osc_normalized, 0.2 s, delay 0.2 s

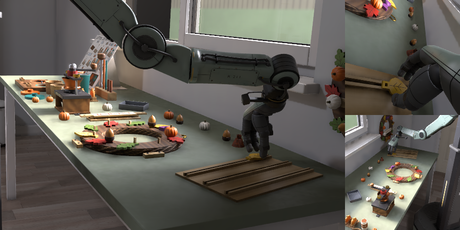R 616 334 39, 12 7 -99, -53 85 0, 44, tips 20 25 148, 31 89 150, 8 89 150, -13 48 78. Base. Camera 743 -936 380, -28 94 -20, 95 30 5

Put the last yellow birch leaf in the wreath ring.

[-0.001, -0.001, -0.006, 0.000, 0.000, 0.000, 0.15, 0.000, 0.008, 0.000, 0.000, -0.006, 0.001, 0.000, 0.000, 0.000, 0.000, 0.000, 0.000, 0.000, 0.000, 0.000]
